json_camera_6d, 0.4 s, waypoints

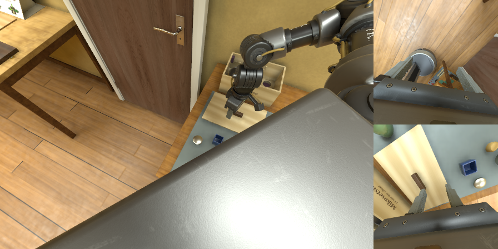R 194 -55 730, 0 47 88, -63 69 -36, 48. L -502 141 402, 0 47 88, 5 -88 47, 110. Base. Head -30 62. Camera 739, 0 -47 -88
{"right": {"position": [0.194, -0.055, 0.730], "rotation": [0.779, 0.553, -0.294, -0.626, 0.690, -0.363], "gripper": 0.048}, "left": {"position": [-0.502, 0.141, 0.402], "rotation": [-0.999, -0.044, 0.024, 0.050, -0.882, 0.469], "gripper": 0.110}, "base": [0.000, 0.000, 0.000], "head": [-0.522, 1.082]}

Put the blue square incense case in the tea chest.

{"right": {"position": [0.133, 0.046, 0.718], "rotation": [0.882, 0.415, -0.225, -0.472, 0.779, -0.414], "gripper": 0.048}, "left": {"position": [-0.502, 0.141, 0.402], "rotation": [-0.999, -0.043, 0.024, 0.050, -0.882, 0.469], "gripper": 0.110}, "base": [0.000, 0.000, 0.000], "head": [-0.522, 1.082]}
